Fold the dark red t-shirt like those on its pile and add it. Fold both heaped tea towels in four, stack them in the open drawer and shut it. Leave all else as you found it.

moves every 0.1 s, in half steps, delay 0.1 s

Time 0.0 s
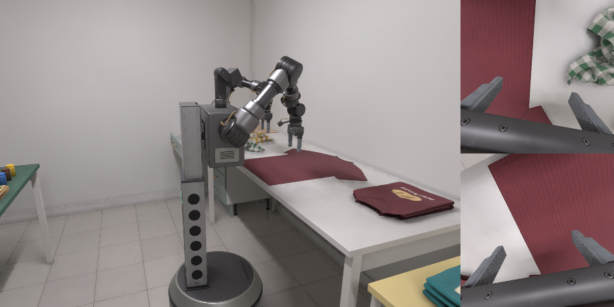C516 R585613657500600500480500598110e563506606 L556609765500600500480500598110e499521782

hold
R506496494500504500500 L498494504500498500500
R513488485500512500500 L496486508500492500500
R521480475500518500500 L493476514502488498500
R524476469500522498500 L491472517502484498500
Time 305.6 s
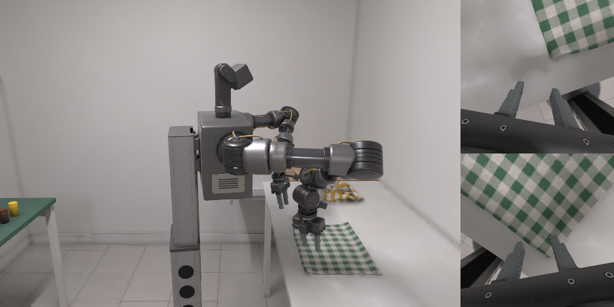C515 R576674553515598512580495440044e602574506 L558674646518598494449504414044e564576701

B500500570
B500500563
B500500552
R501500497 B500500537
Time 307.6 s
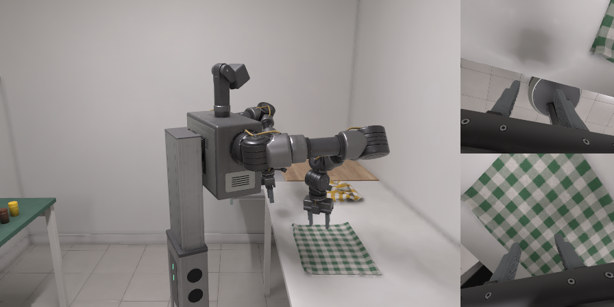C515 R591670584513598514587496450060e616569535 L548672656512599499510498400059e543572709

R530494530501508502500 L516496482496464506503
R532494530502508499500e498490510 L517496484496464506500e516488480
R532494530502508499505e498490512 L516496482497462508503
R532494530500506500500e499492509 L516498482498462505500
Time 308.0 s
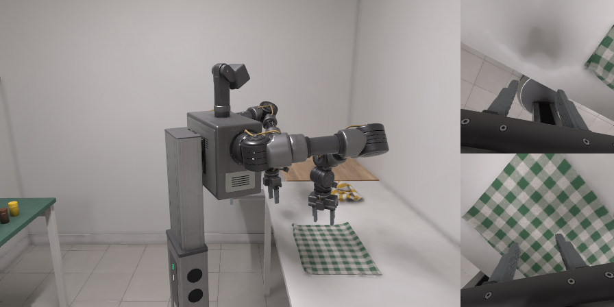C515 R597669590513598514584497446065e615568536 L551671653508600499531497405065e545571706

R532496530500506500503e498496516 L516498482498462505500
R530498530500508500500 L516498482498462505500
R530498530502508499500 L518498481498462505504
R530496530503506501500 L516498482500460504500
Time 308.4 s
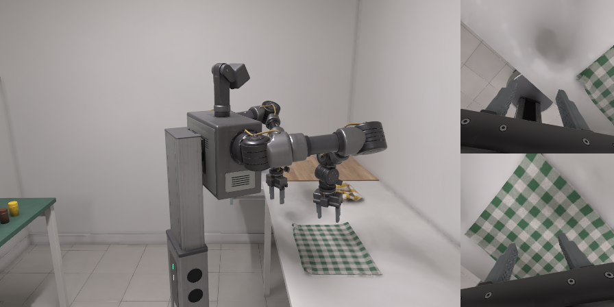C515 R604668596513598514581497441068e615567540 L555671649504600499558497419069e548570701

R531498528503506501503 L516498482500460504500
R530498529500506500500 L516498480500460504500
R530498529500506500500 L516500480499460503500
R528498529500506500500 L516500482499460503500
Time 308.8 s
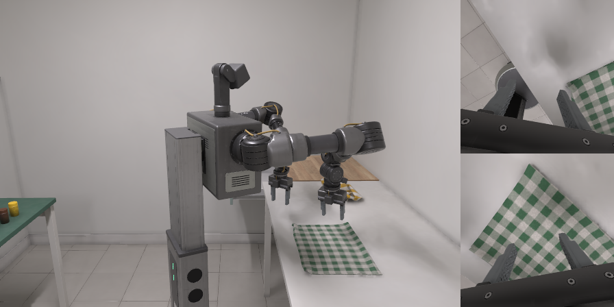C515 R610668602513598514579498438071e615567543 L558670645501600500578499438069e551570697

R528500529502506499500 L516500482501460502503
R527500528502504499500 L516500480501458502500
R528500525502504499500 L516500480500460500500
R528500525500504500500 L516500480500460500500e510500483
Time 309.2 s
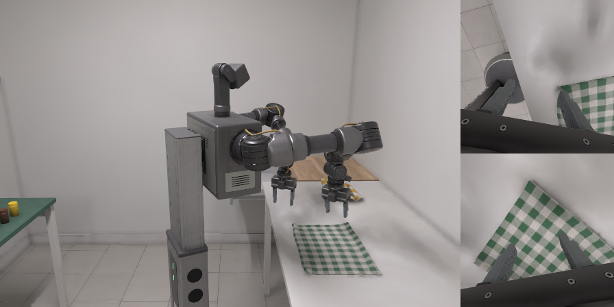C515 R616668607514598514576498436071e614568546 L561670641500600500593500462072e553572694

R526502526500504500500 L514502483500460500500
R524504527500504500500 L514504483500460500500
R524506525502504499500 L514506483500460500500
R524508525502504499500 L514508483500462500500
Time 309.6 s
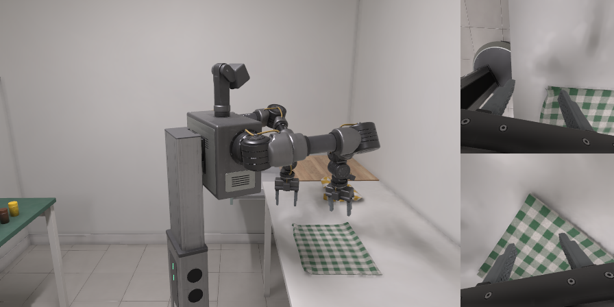C515 R621669613514598514575499434071e614570550 L564671638500600500599500489072e555573690

R523510523502504499500 L514510481500462500500
R523512523502504499500 L512510482500462500500
R520514522502504499500 L513512484500462500500
R522514521 L513514484500462500500
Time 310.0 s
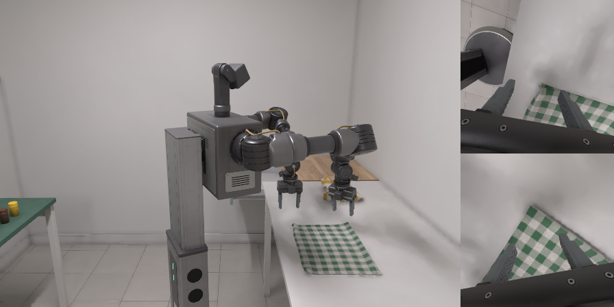C515 R626671617515598514573499431071e613572554 L567673634499600500599501516072e556576687

R519514520500502500500 L513514484499464498500
R519516520502502499500 L513514484499464498500
R517518519502504499500 L511516485500464500500e507514482
R519518518e494514522 L511516485500466500500
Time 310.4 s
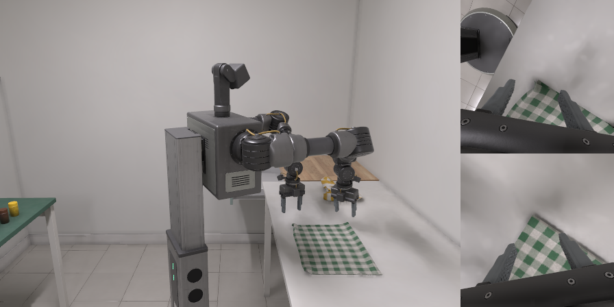C515 R630674621515598515571500430071e612576558 L569676631500600500592500540072e557580684

R516518517e493512525 L511516485500466500500
R516518517502502499500e494512522 L511516485500468500500
R513518516 L509516485500468500500
R515518515 L509514485500468500500
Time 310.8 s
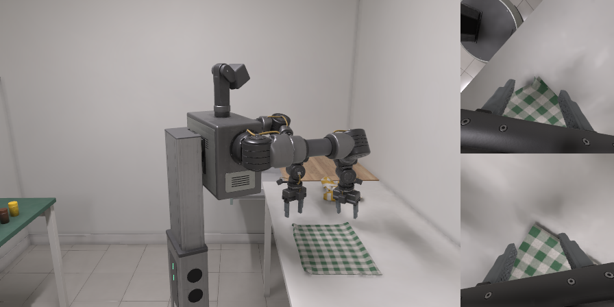C515 R633678624515598515571500429071e610578562 L571680628500600500580500560072e558583681

R514516513 L508514488500470500500
R508510509 L506510493500482500500
hold
L500500500
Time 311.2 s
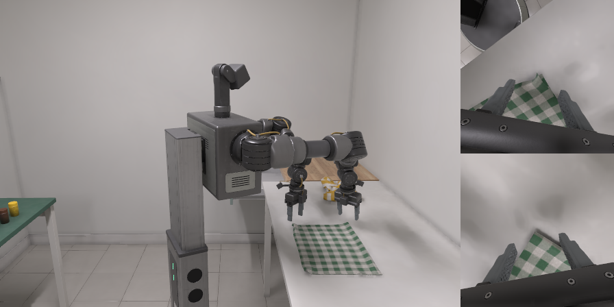C515 R635680626515598515571500429071e609580565 L573682627500600500571500570072e559586679

hold
hold
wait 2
R499500498
hold
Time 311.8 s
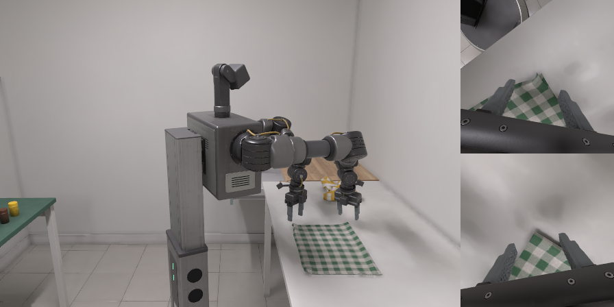C515 R635680626515598515571500429071e609580565 L573682626500600500571500570072e559586679

hold
hold
R500506500 L500506500
R500514500498502501500 L500512500
R498522501497502503500 L502520499
